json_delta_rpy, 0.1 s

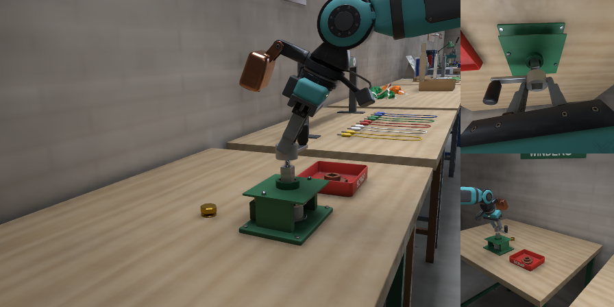R 680 -140 153, 43 -10 -90, 20 98 -1, 39. Camera 678 568 302, 15 -96 -23, -99 -14 -5

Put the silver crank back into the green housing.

{"arm": {"position": {"x": 0.1, "y": -0.4, "z": -2.0}, "rotation": {"roll": -0.3, "pitch": 0.0, "yaw": 0.2}, "grip": 0.26}}
